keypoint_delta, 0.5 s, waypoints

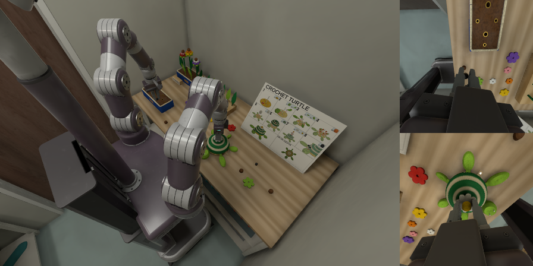R 64 773 576, 0 100 1, -8 1 -100, 29. L -292 700 821, -2 100 6, 88 -1 47, 13. Base. Camera 876, -4 79 61, 100 4 0

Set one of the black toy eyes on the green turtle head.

R500483500 L500500500489500494511500506 B500500500
